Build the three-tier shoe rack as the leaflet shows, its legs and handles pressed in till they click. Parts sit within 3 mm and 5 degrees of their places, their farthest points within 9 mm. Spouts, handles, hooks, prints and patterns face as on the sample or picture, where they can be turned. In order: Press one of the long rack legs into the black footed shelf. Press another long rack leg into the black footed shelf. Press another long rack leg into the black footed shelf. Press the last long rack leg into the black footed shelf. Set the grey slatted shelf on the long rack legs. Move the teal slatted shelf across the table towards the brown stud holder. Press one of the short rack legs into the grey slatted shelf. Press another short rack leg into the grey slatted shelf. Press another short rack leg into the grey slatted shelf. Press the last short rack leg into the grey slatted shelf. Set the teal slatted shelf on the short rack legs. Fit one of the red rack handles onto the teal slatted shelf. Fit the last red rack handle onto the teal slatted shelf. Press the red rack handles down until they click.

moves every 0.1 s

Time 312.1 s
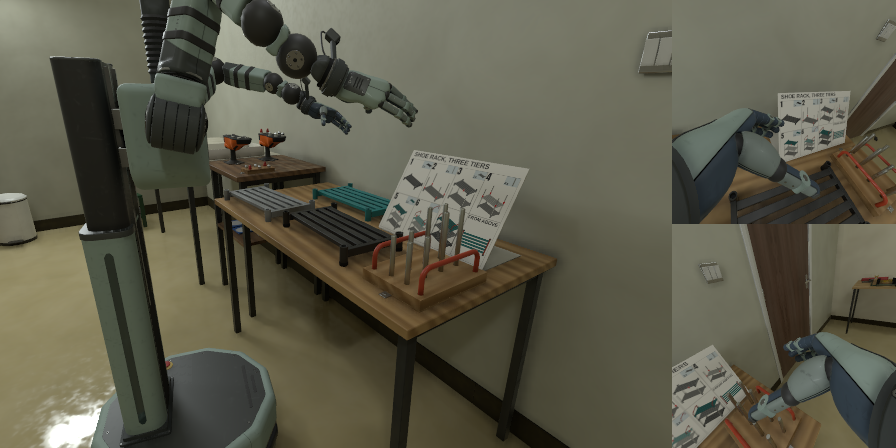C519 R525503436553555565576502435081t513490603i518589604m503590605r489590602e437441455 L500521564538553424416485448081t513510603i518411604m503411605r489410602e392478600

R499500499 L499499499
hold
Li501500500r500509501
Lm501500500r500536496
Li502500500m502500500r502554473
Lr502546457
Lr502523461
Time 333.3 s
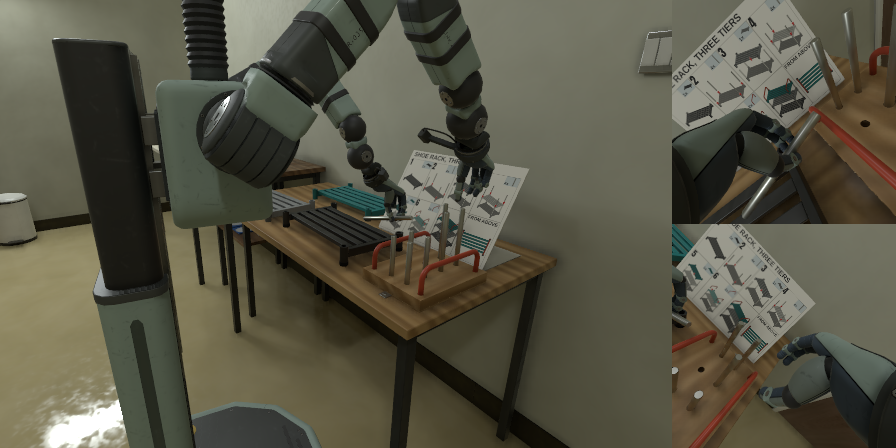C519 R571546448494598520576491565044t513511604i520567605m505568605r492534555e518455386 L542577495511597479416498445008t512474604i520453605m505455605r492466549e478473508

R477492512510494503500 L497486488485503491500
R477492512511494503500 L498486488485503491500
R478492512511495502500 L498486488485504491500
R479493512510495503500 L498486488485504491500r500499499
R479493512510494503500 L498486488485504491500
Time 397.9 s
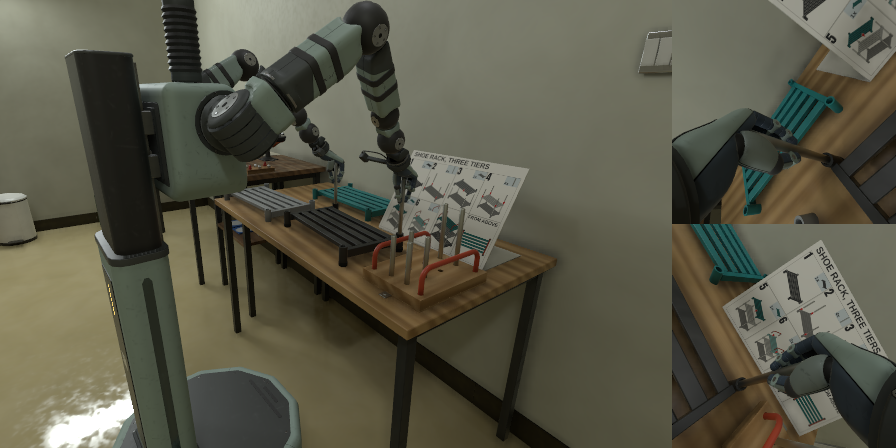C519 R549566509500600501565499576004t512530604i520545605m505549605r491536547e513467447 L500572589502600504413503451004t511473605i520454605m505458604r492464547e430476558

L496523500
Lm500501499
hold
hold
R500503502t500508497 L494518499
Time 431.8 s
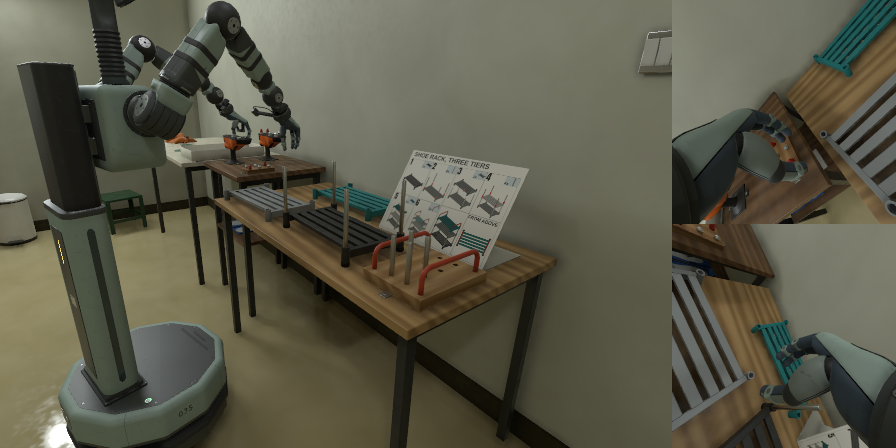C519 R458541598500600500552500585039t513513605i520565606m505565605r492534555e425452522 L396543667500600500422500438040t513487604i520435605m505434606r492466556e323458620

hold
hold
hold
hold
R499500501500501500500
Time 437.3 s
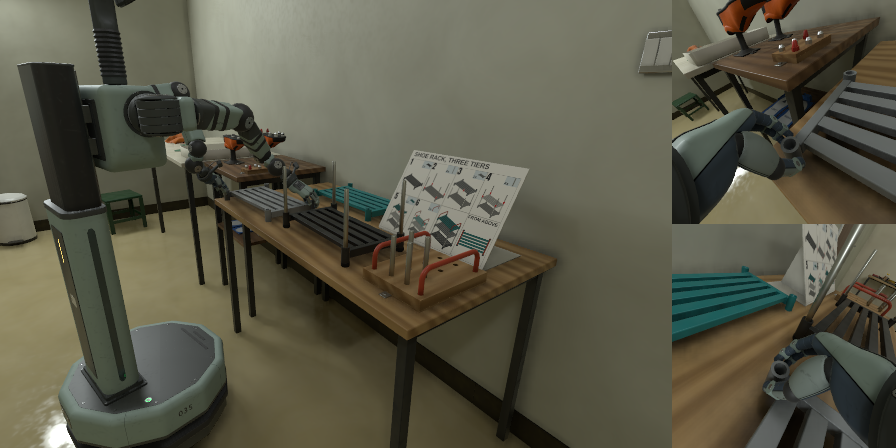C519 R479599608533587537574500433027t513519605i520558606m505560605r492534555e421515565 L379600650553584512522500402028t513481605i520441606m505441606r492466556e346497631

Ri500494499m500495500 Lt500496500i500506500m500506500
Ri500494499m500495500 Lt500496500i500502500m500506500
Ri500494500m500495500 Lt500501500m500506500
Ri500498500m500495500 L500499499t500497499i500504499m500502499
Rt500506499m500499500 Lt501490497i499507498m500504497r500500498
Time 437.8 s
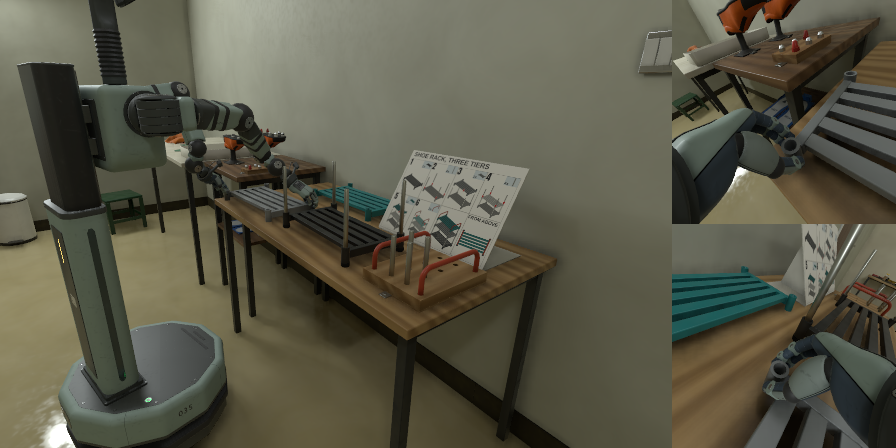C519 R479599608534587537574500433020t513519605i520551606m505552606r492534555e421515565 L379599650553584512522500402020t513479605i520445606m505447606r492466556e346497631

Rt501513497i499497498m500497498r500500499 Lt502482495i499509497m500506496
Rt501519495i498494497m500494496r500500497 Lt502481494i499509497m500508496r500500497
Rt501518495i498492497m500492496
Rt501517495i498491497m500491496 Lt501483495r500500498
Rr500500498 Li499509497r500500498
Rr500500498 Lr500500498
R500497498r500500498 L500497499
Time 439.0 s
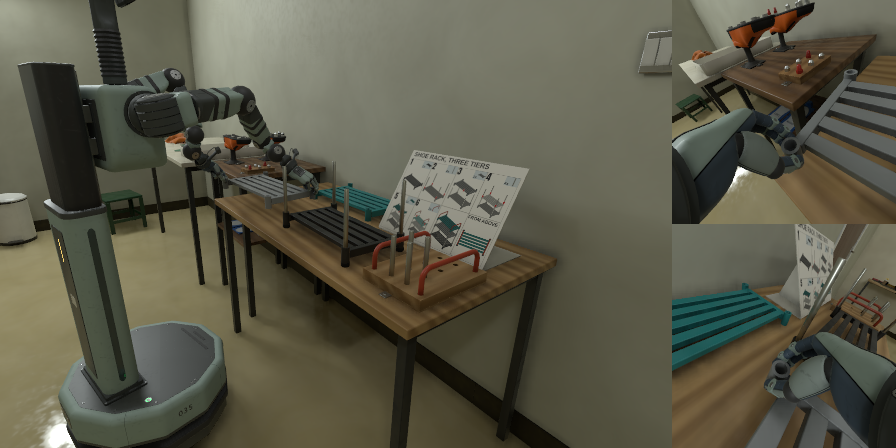C519 R479583608533587538575500434017t513522604i519551605m505553605r492534549e423501563 L379583648553584513524500403018t513478604i520446605m506448605r492466548e343485629

R503461497500496500500 L497461482500496500500
R504462497500495500500 L497462480500495500500
R504461497500495500500 L497462480500495501500r500499499
R503461497500495500500t500517495r500501499 L497462480501495501500e498471479
R503462497500495500500 L497462480501496500500e494471478
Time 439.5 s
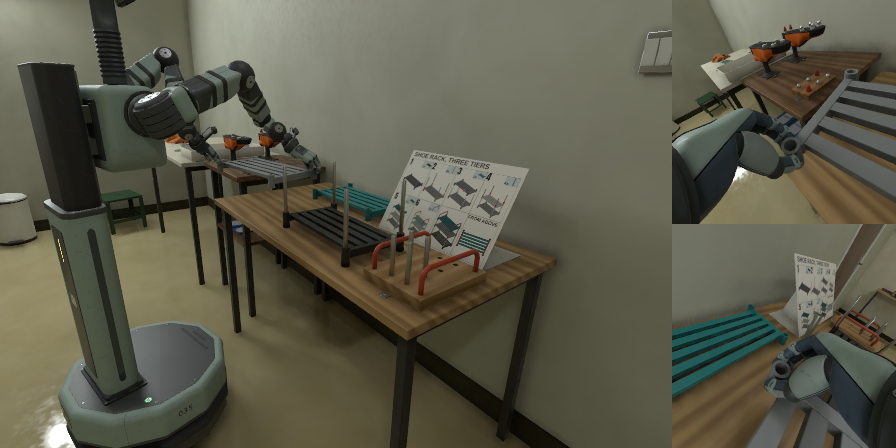C519 R481563607529587540581500441017t513522605i519550605m505553605r492535547e425484556 L378563638551584518533500405018t513478604i520447605m506448605r492464547e344468618

R503464497500496500500 L497464480500496500500e494466470
R503466497500496500500 L497467482500496500500e492467468
R502470497500496500500 L498471484500497500500e489475475
R501477498500497500500 L498478487500497500500
R501486499 L498487493
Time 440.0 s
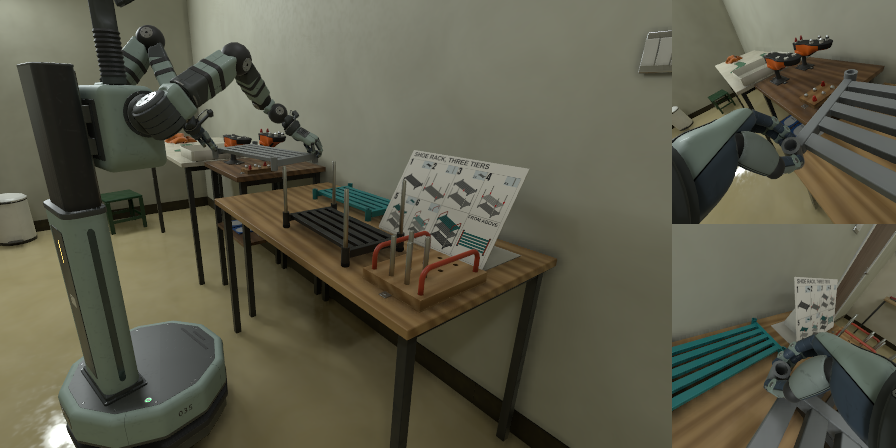C519 R482548606526587542584500446017t513522605i519550605m505552605r492536547e425472550 L377548630550584521539500408018t513478604i520447605m506448605r492464547e340453604

hold
L499499500
hold
Ri500494499m500492497
R499494499e501497500 L498494498e499496502
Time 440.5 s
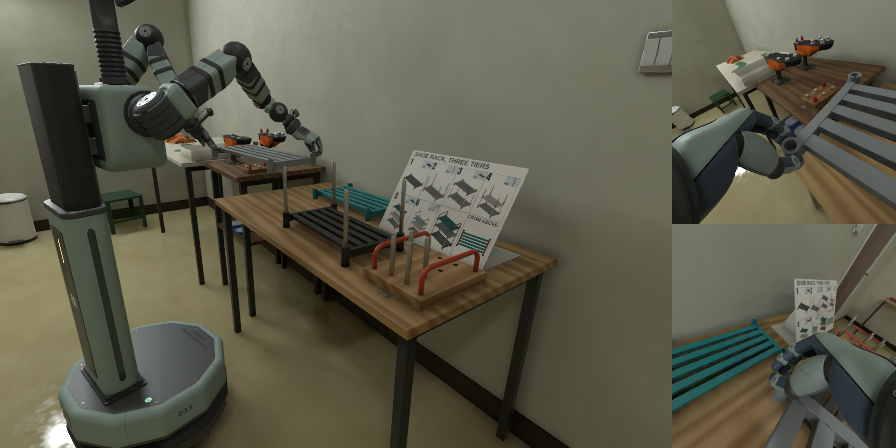C519 R482547606526587542584500446000t513535601i519544603m505547603r492536547e425471549 L377548630550584521539500408018t512477604i520447605m506448605r492464547e339452603

R498486499t501509497i500498500m500494498e501489501 L499486498e499488502
R498479499t501505499i499497499m500497500e500482501 L499478499t503482494i499507498e498480502
R499500499t500490504i500503502m500505503r500498509e501501503 L499500499t501491497i499504499m500505498e505500502
Rt500493504i501500502m500502503e500513502 Li499503500m500502500e502513502
Rt500497503i501499501m500499502 Lm500502500
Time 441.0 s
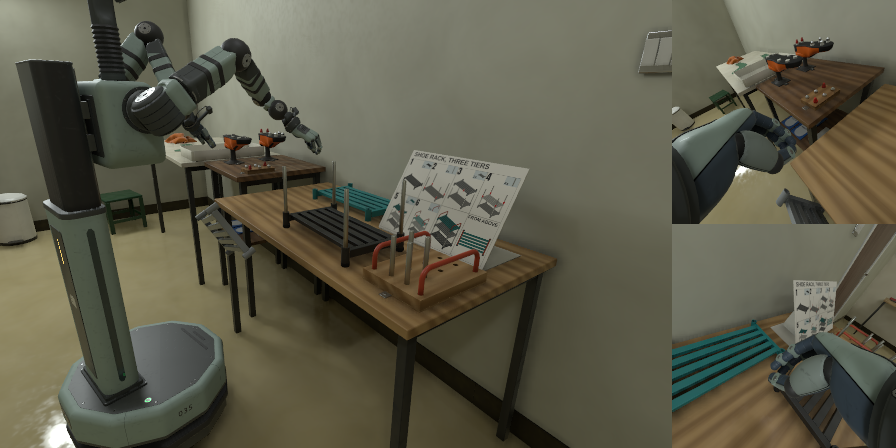C519 R483545606526587542584500446004t513530604i520546606m505548605r492534554e425469549 L377546630550584521539500408000t514463600i519454603m505456602r492464547e339450603

Rt500502501i500495500m500497501 Lt500496499i500504499m500502500
Rt500505500m500495500 Lt501495499i500505499m500503500
Rt500505500
Rt500506499i499496499m500497499 Lt500498500i500503500m500502500r500499499
Rt501513495i498493497m499494497r500500498 Lt499506503i501498501m500499502r500502509 B500499498
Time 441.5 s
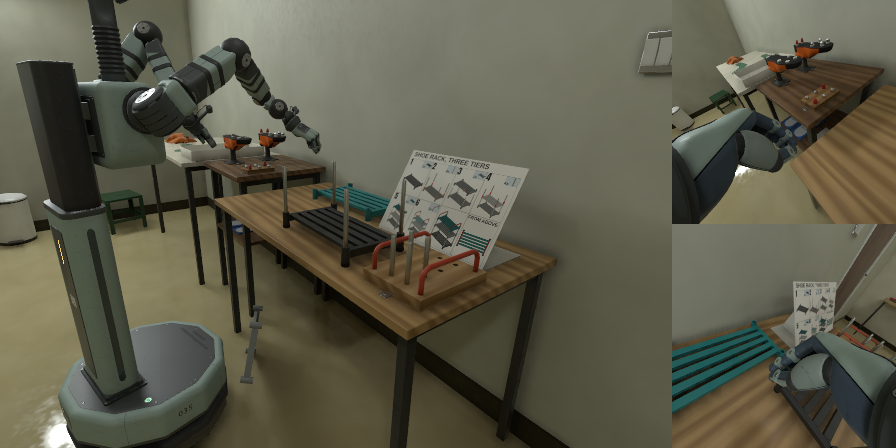C519 R482545606526587542584500446000t513535605i520542606m505543605r492534555e425469549 L377546630550584521539500408000t514463601i520456604m505457603r492464547e338450603

Rt501510496i499495498m500495498 Lt499503503i500502501m500501502 B500498496
Rt501504498i500498499m500498499r500500497 B501496493
Rt501503499 Lt500499501i500504500 B501495491
Rr500500498 Lt500497500 B501494490
Rr500501498 Lt500494498i499503499m500503499r500500499 B500494489
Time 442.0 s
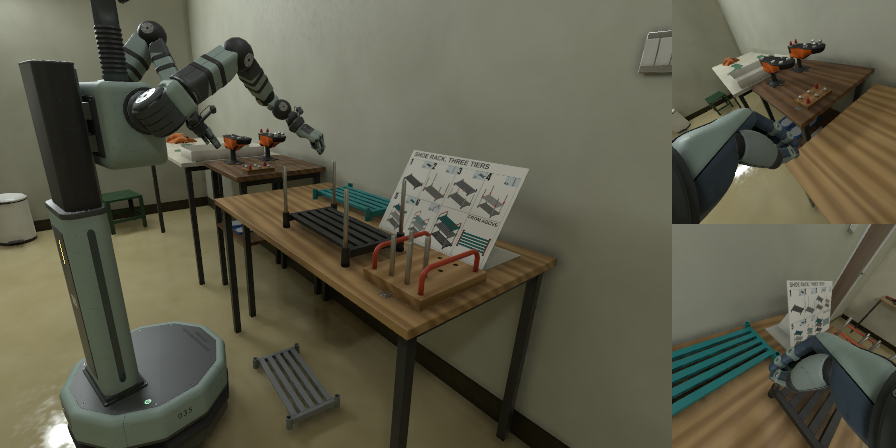C519 R487545600528587541583500444000t513535604i520542605m505542605r492534552e427469545 L382546627551584520536500407000t513466604i520458605m505457605r492466556e342450602

Lt501488496i498505498m499507497r500500497 B501493487
Lt501490496m499506497 B501492485
Lt500498499i500502499m500502499 B501492484
Lt500498499r500500498 B501491483
Lr500500498 B501491483
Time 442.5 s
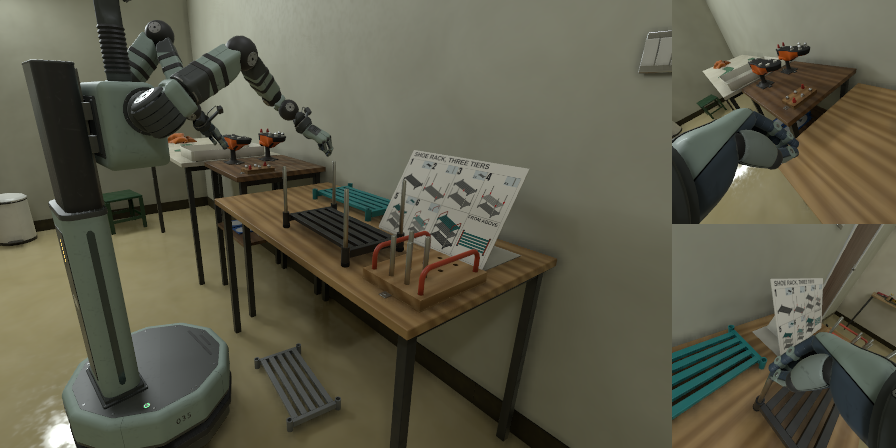C519 R495545588530587540579500439000t513536604i520542605m505542605r492535551e432469538 L392546622552584517530500405000t513465604i520458605m506459605r492466552e350450599

B501491483
Lr500499499 B501491483
B502491483
B501491483
B501491484
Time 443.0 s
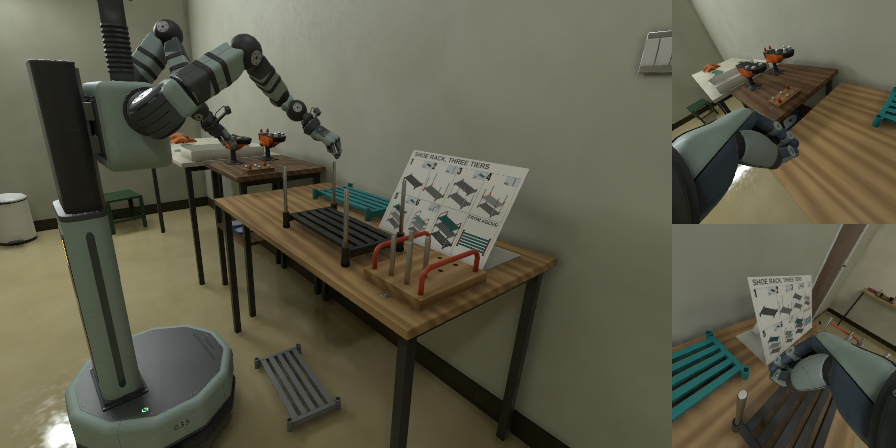C519 R503545575532587538575500434000t513536604i520542605m505542605r492535551e437469529 L402546615553584513524500403000t513465604i520458605m506459605r492465551e359450595

B501492485
B501493487
B501493488
B501494489
B501495491
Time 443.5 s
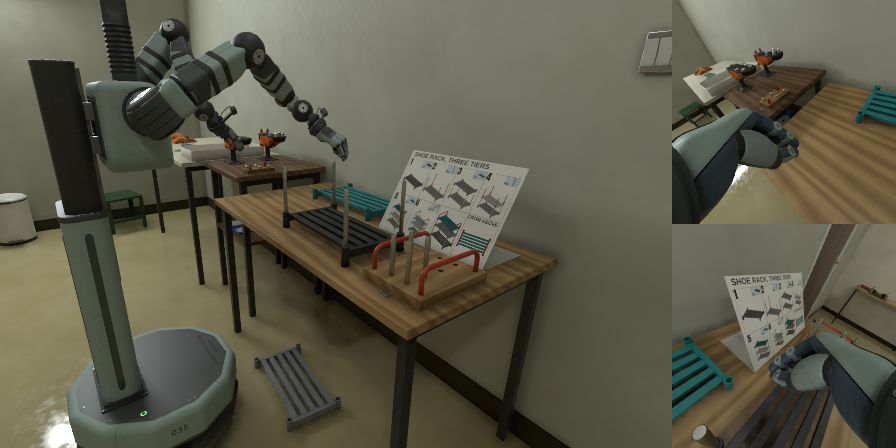C519 R508545565534587536572500431000t513536604i520542605m505542605r492535551e440469521 L409546610553584511520500402000t513465604i520458605m506459605r492465551e366450591

B500497493
B500498495
hold
B501497496
L499500500 B501491484
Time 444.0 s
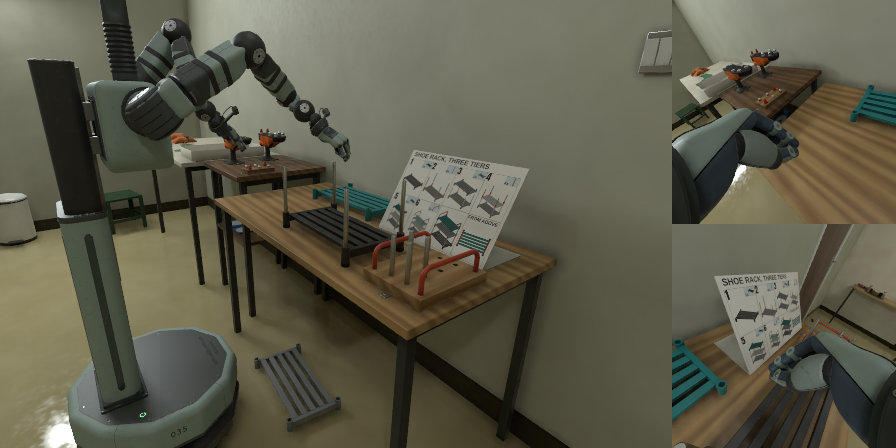C519 R510545561535587535571500429000t513536604i520542605m505542605r492535551e441469519 L412546608554584510518500402000t513465604i520458605m506459605r492465551e368450590

B502481466
B503473449
B503467440
B503467438
B503470444
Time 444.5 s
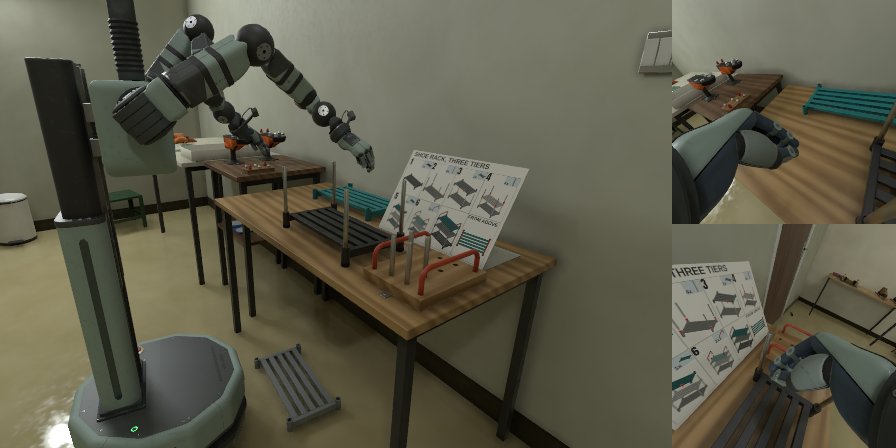C519 R527546515541587528555501417000t513536604i520542605m505542605r492535551e450469490 L440546580554584499498500400000t513465604i520458605m506459605r492465551e391450574

B502478459
B501487476
hold
hold
hold
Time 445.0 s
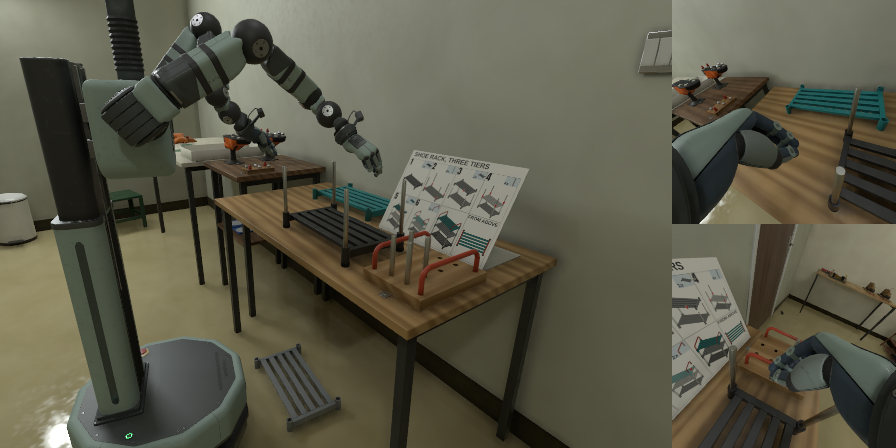C519 R529545502543587525551500414000t513536604i520542605m505542605r492535551e452469478 L446546572554584496492500400000t513465604i520458605m506459605r492465551e400450566

hold
hold
hold
hold
hold
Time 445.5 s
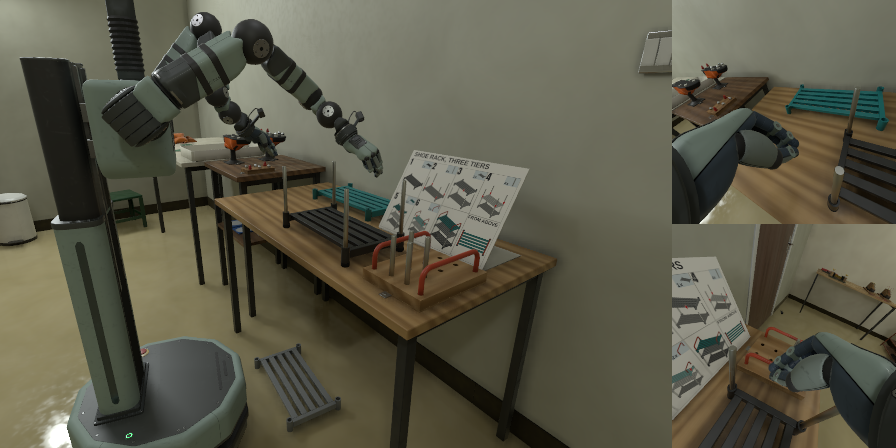C519 R529545502543587525550500414000t513536604i520542605m505542605r492535551e452469478 L446546572554584496492500400000t513465604i520458605m506459605r492465551e400450565

R487499498 L500500503500501501500t500497499i499501500
R475500495500501500500t500498500i500504501m500504501r500500501 L502501506t500503500i500495501m500495500r500500501
R463500492500502500500t500486501i501514501m500515501r500499503 L502502508499502501500t500514501i501486501m500485501r500501503
R455501490500503500500t500479501i501520501m501522501r500499504 L502502509499503501500t500521500i501479500m501478500r500501504
R450501490500503499500t500480500i501520499m500519500r500499504 L502502510500503501500t500519500i500481499m500480500r500501504
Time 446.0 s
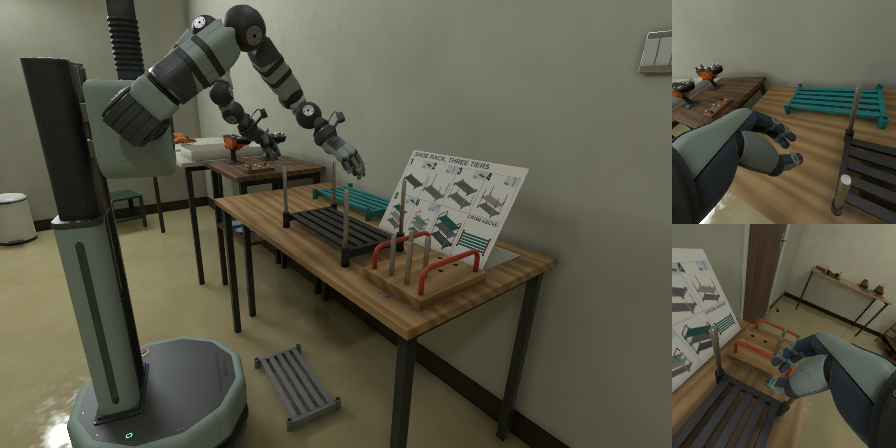C519 R512546498544587524548501412023t513522605i521556606m506558606r492534554e449463475 L448547575552585493489499401024t513479605i521443606m506443605r492466554e399451571

R448502490i499513499 L502502511500503501500i499488500
R449502490500502500500 L499502509m499495500
R450502490500503501500e481485508 L495501507500502500500i500498500
R456502490499503501500m500501500e480487511 L492500504500502499500
R461501491499502500500 L492500503500502498500
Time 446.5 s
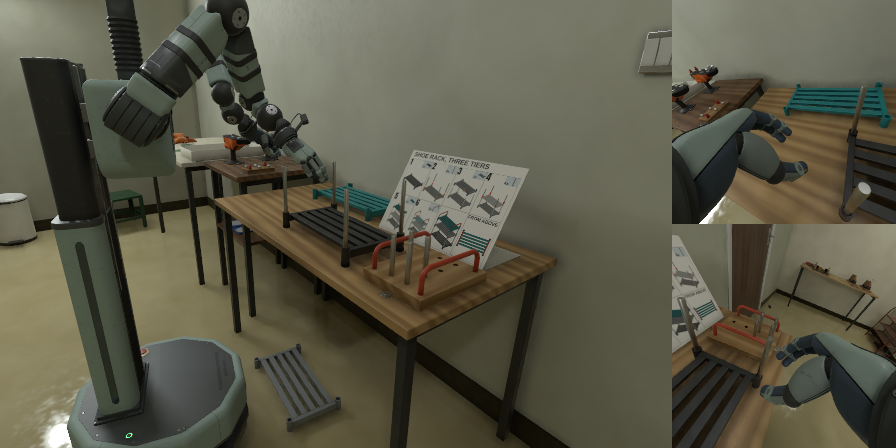C519 R487547493545587522544500410040t513513604i520565605m505565606r492533556e440455476 L446548579552585491485499401040t513487604i520435605m505434605r492466556e396452577

R468501493500502500500 L494501501500502498500e502511518
R476501494 L496500501e504519528
R487501497 Le503515521
R495500499 L499499501
L499499499501500499500
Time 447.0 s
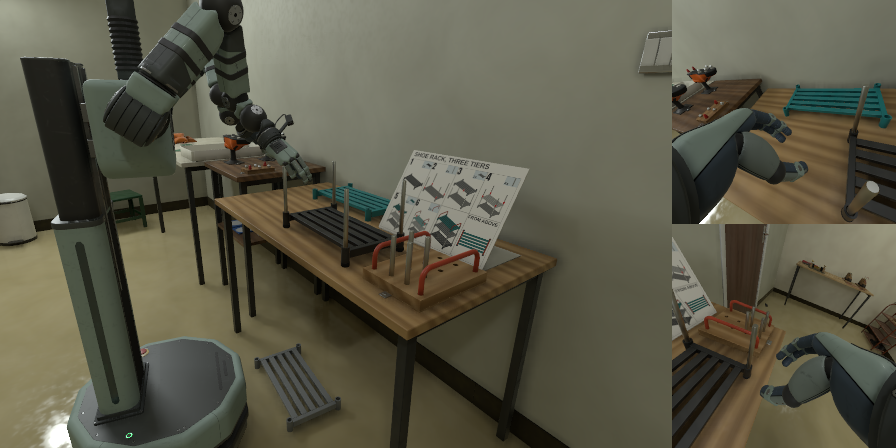C519 R479548492545587521542500409040t513513604i520565605m505566606r492533556e436453478 L445548580553584490483499401041t513487604i520434605m505434605r492466556e397457586

hold
hold
hold
hold
R499500500
R499500501 L499499499
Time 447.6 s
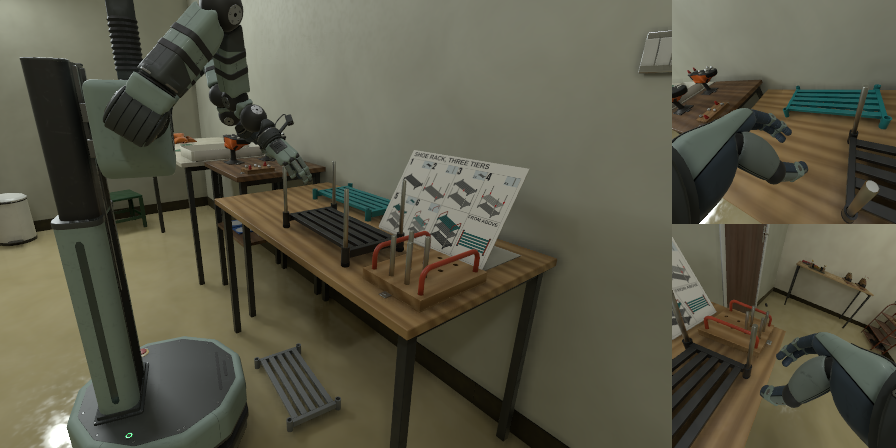C519 R479548492545587521542500409040t513513604i520565605m505566606r492533556e436453478 L445548580554584491483500401041t513487604i520434605m505434605r492466556e398457585

hold
hold
hold
B496500502
B486500509
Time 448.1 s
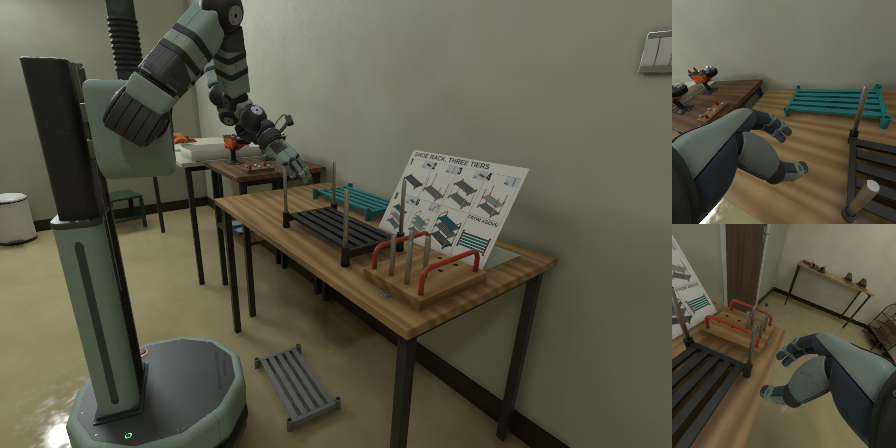C519 R478548492545587521543500410040t513513604i520565605m505566606r492533556e436453478 L444548580553584491484500401041t513487604i520434605m505434605r492466556e397457585

L497499499500500500500 B472500519
B458500528
B448499535
B442498539
B439498540
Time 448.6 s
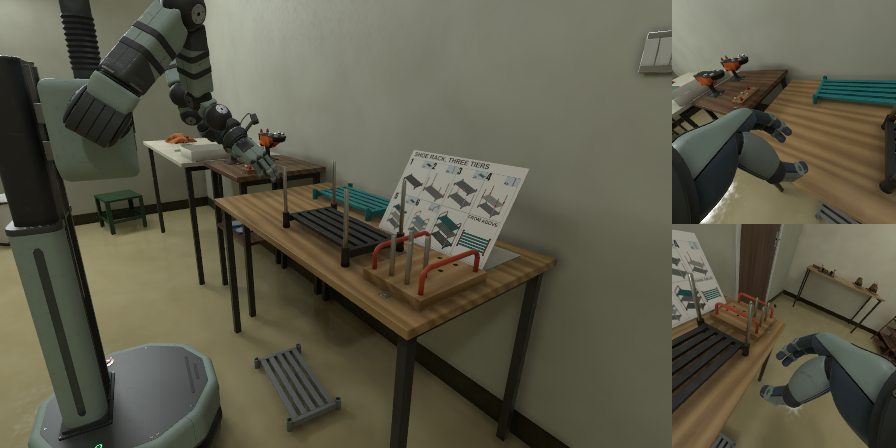C519 R453547496543587527553500415040t513513604i520565605m505566606r492533556e416453477 L409548579554584497495500400041t513487604i520434605m505434605r492466556e366456579

B443499538
L502500499 B451499533
B461499527
R503502500 B473500518
B488500508
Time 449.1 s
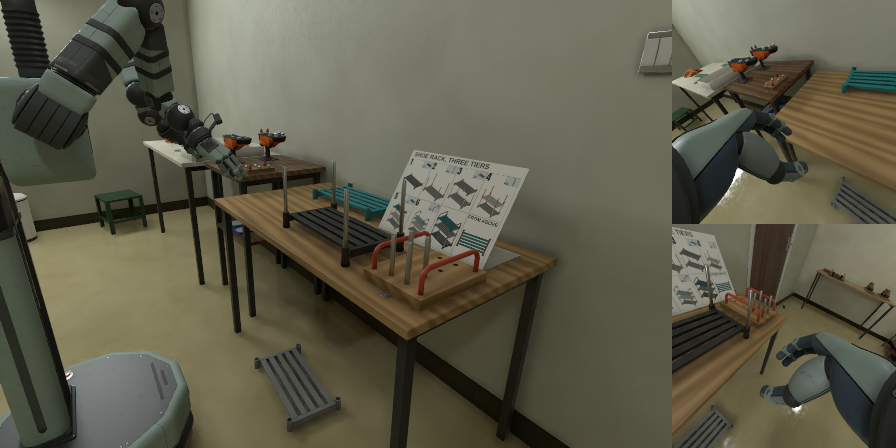C519 R433547496540586531562500421040t513513604i520565605m505566606r492533556e396453474 L380548575554584503505500400041t513487604i520434605m505434605r492466556e334457570

hold
hold
hold
hold
hold
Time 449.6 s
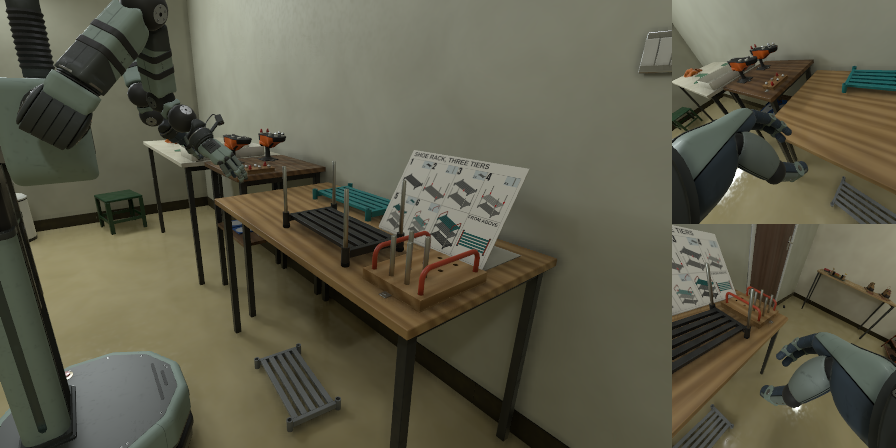C519 R434548497539587531561500421040t513513604i520565605m505566606r492533556e396453474 L382548576554584503506500400041t513487604i520434605m505434605r492466556e334457570

hold
hold
hold
hold
R499502499e500504500 L499502499e500504501
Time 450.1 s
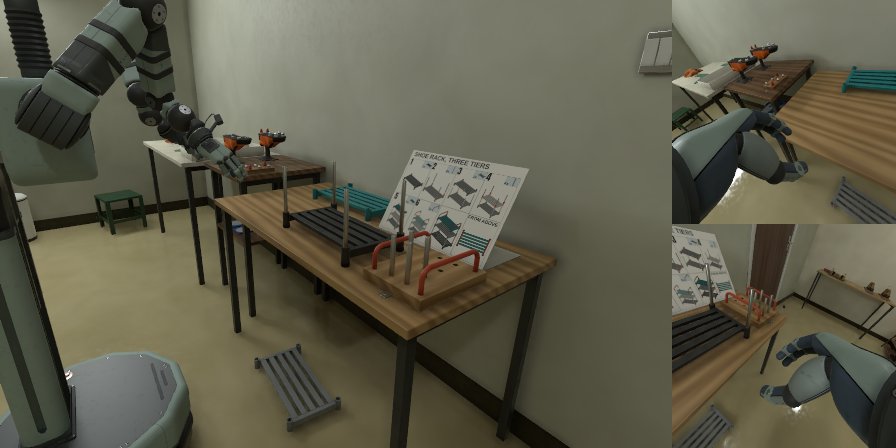C519 R434548497539587531561500421040t513513604i520565605m505566606r492533556e396453474 L382548576554584503505500400041t513487604i520434605m505434605r492466556e334457570

R498506499e500508500 L498506498e500508501
R499511499e501512500 L499511499e500512501
R500514499e501516500 L500514499e500516501
R500518499e501519500 L500518499e500519501
R499521499e501522501 L499521499e501522500
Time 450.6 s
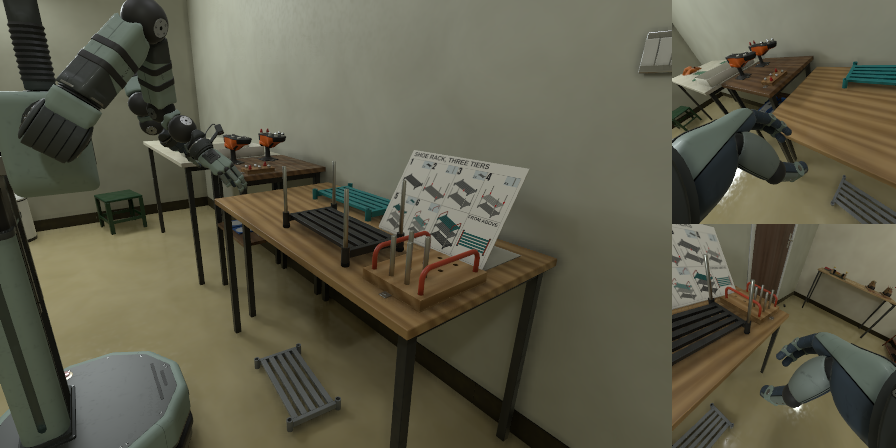C519 R434556497539587531561500421040t513513604i520565605m505566606r492533556e396460474 L381556575554584503505500400041t513487604i520434605m505434605r492466556e334464570

R499524499e501524503 L499524499e504524500
R499525499e502524504 L499524499e504524501
R499524499e502524503 L500523499e503524501
R500520500e501522501 L500520499e501522501
R499519499e500521500 L499520499e500521500
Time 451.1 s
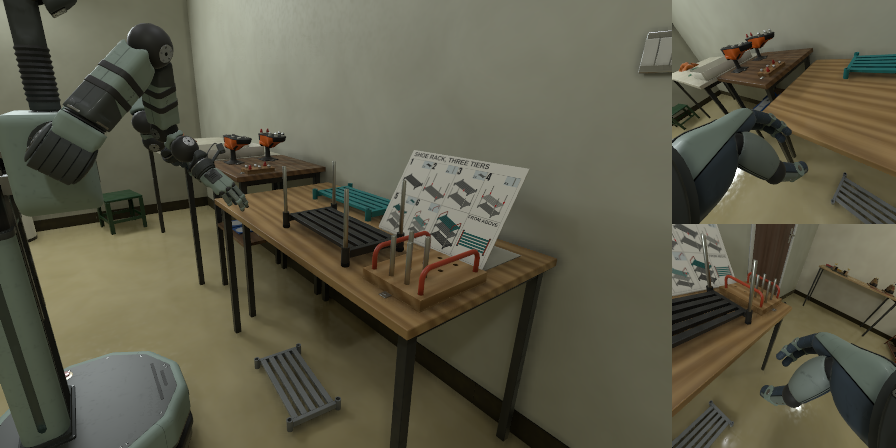C519 R434569497539587531561500421040t513513604i520565605m505566606r492533556e396472475 L381569575554584503505500400041t513487604i520434605m505434605r492466556e336476570

R499519499e500521500 L499520499e500521500
R499520499e501522501 L499520499e500522501
R500520500e501521500 L499519499e499521501
R500519500e500520499 L499518499e498520501
R499520499e500521500 L500520499e500521501
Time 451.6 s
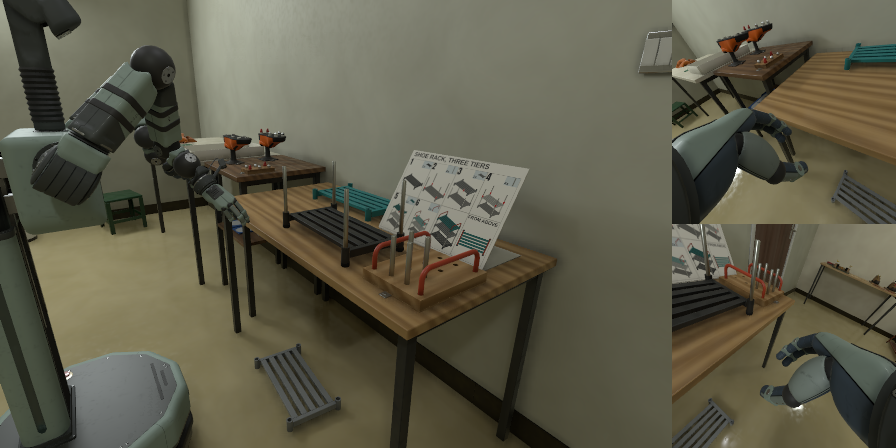C519 R434580497539587531561500421040t513513604i520565605m505566606r492533556e396483475 L381580575554584503505500400041t513487604i520434605m505434605r492466556e335487570

R499520499e501522500 L500520499e500522501
R500521499e501522501 L500521499e501523501
R500521499e501522500 L499521500e500522501
R499520499e500521500 L499520499e499521501
R499520499e501522500 L499520499e500522501
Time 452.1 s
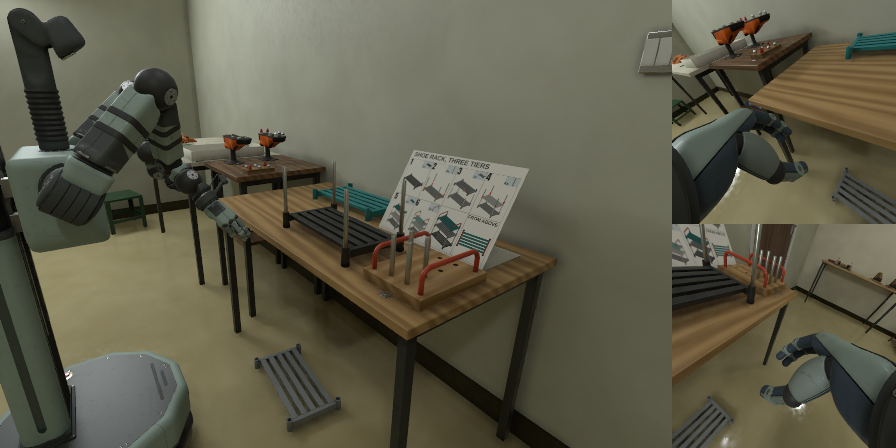C519 R434591497539587531561500421040t513513604i520565605m505566606r492533556e396494475 L381591575554584503505500400041t513487604i520434605m505434605r492466556e335498570

R499520499e501522500 L499520499e500522501
R500519500e500521500 L500519499e499521501
R500520500e500521501 L500520499e500521501
R499520499e500521501 L499520499e500521501
R499520499e501521501 L499520500e501521500
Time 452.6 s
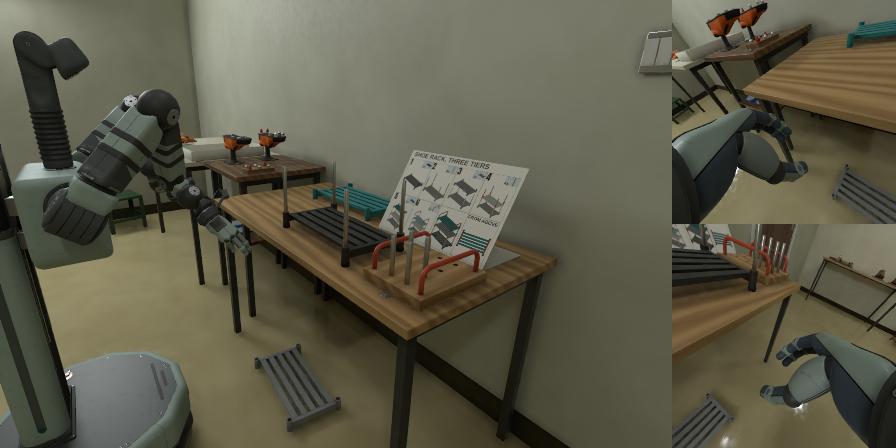C519 R434602497539587531561500421040t513513604i520565605m505566606r492533556e396505475 L381602575554584503505500400041t513487604i520434605m505434605r492466556e335509570

R499519499e501521500 L499519499e500521501
R500520499e501521500 L500519499e500521501
R500519499e500521500 L500519499e500521501
R499519500e500521500 L500519499e499521500
R499521500e501522501 L499521499e500522500
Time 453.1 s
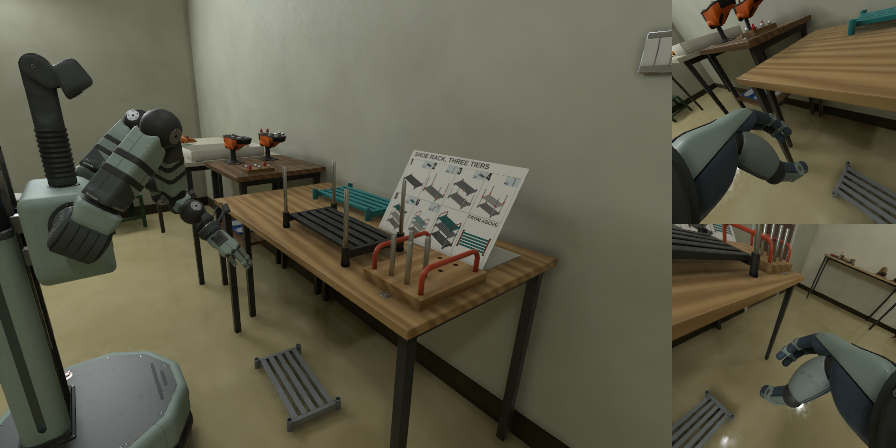C519 R434613497539587531561500421040t513513604i520565605m505566606r492533556e396516475 L381613575554584503505500400041t513487604i520434605m505434605r492466556e335520570

R500522499e501523501 L499521500e500522501
R500521499e501521500 L500520500e500522501
R499520499e500521500 L500520499e500521501
R499519499e500521500 L499520499e500522500
R500518500e500520499 L499518499e498520501
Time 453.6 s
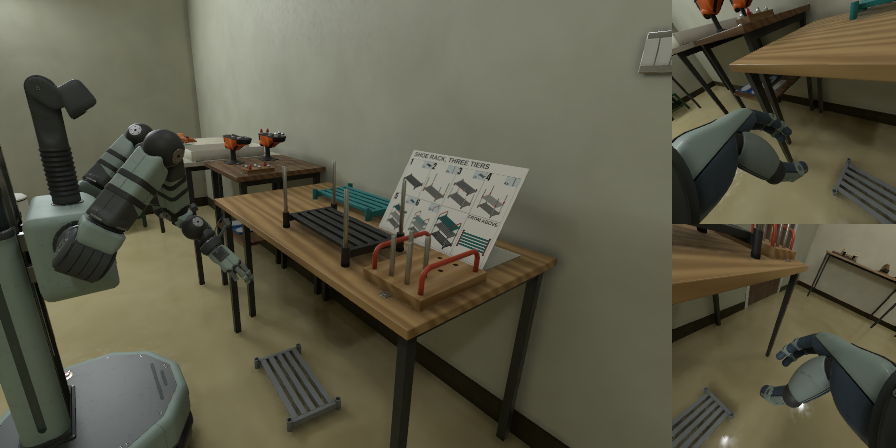C519 R434624497539587531561500421040t513513604i520565605m505566606r492533556e396528475 L381624575554584503505500400041t513487604i520434605m505434605r492466556e335532570

R500514500e499518497 L499514500e495518501
R499511499e499514497 L500511499e495514501
R499507499e500509498 L500507499e498509501
hold
hold
hold
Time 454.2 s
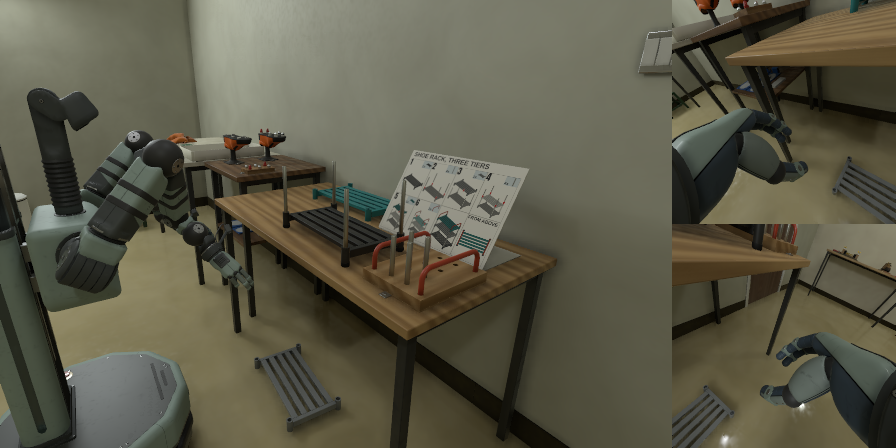C519 R434628497539587531562500421040t513513604i520565605m505566606r492533556e396533474 L381628575554584503505500400041t513487604i520434605m505434605r492466556e333537570

hold
hold
R500502499 L499502499
R500505499e501506501 L499505499e501506501
R499509500e500511500 L500509499e499511501
R499513500e500515500 L500513499e499515501
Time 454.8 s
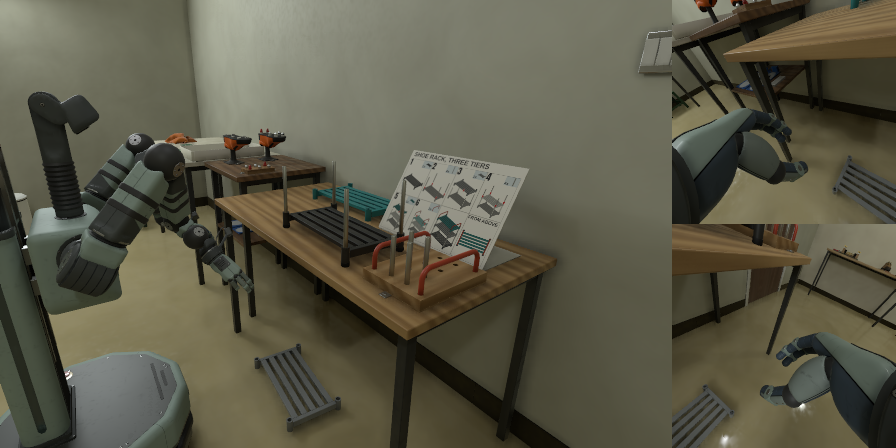C519 R434631497539587531562500421040t513513604i520565605m505566606r492533556e396536474 L381632575554584503505500400041t513487604i520434605m505434605r492466556e334540570

R500516499e500517500 L499516500e499517501
R500520499e501521501 L499520500e501520501
R499523499e502523502 L500523499e503523500
R499526500e502526504 L500526499e506525500
R500525500e502525504 L500524499e504525500
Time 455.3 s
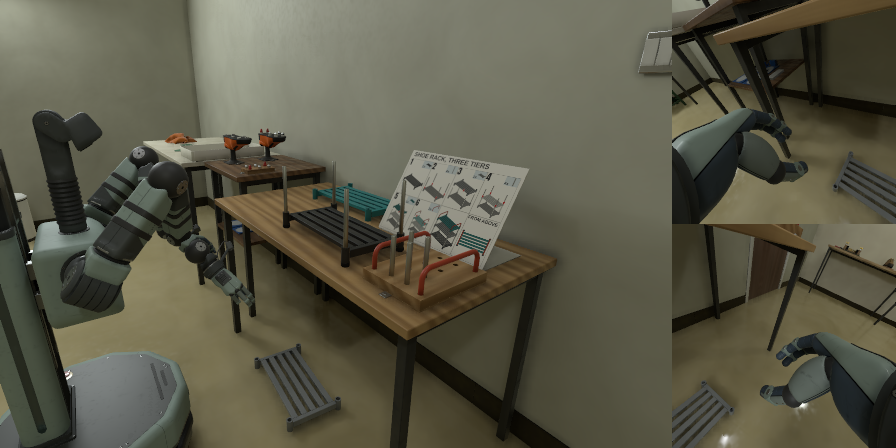C519 R434644497539587531561500421040t513513604i520565605m505566606r492533556e396547475 L381644575554584503505500400041t513487604i520434605m505434605r492466556e335551570

R500522500e501522501 L499521500e501522501
R499519499e500520500 L499519500e500521501
R499520499e500521500 L499520499e501521501
R500519500e500521500 L500519499e500521500
R500520500e501521500 L500520499e500521500
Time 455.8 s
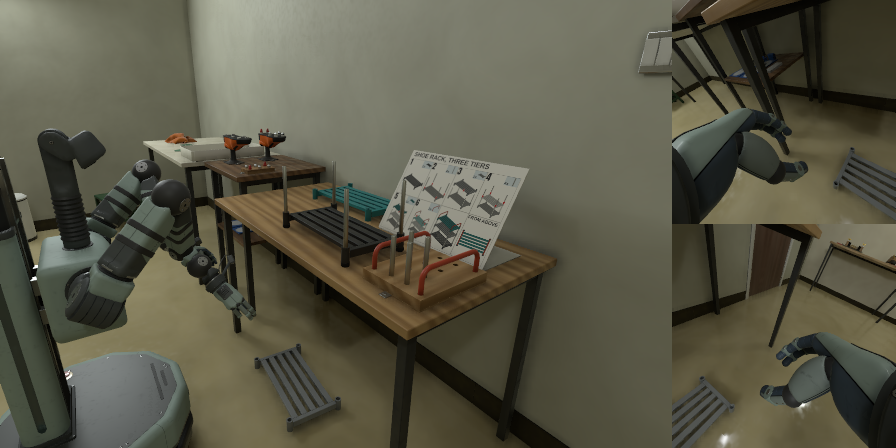C519 R434655497539587531561500421040t513513604i520565605m505566606r492533556e396558475 L381655575554584503505500400041t513487604i520434605m505434605r492466556e336562570

R500519499e500521499 L500519500e499521501
R499521499e501522500 L500521500e500522501
R499520500e500521500 L500520499e500521501
R500521500e501522501 L499521499e501522500
R500520500e501521500 L499520500e500521500
